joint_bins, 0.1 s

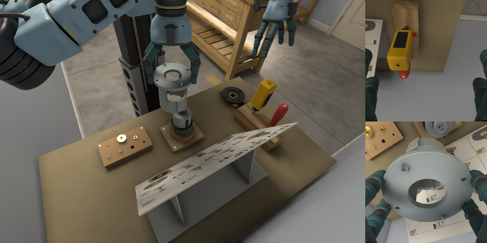R joints 61 51 -54 137 78 -116 27, 352 -182 1156, 11 -10 -99, 66 75 0, 83, tips 19 -47 131, 19 52 132, -19 50 132, -19 -49 132. L joints 64 60 -66 132 67 -90 -32, 426 184 1122, 30 -4 -95, 15 99 0, 112, tips 19 66 131, 19 -66 131, -19 -66 131, -19 66 131. Torso joints 855. Base. Camera 631 -408 1442, -43 42 -80, 67 74 2

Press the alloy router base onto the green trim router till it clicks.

133 129 111 128 122 140 132 155 128 128 128 128 128 128 128 128 128 128 128 128 128 128 128 128 128 128 128 255 128 128 128 128 128 128 128 128 128 128 128 128 128 128 128 128
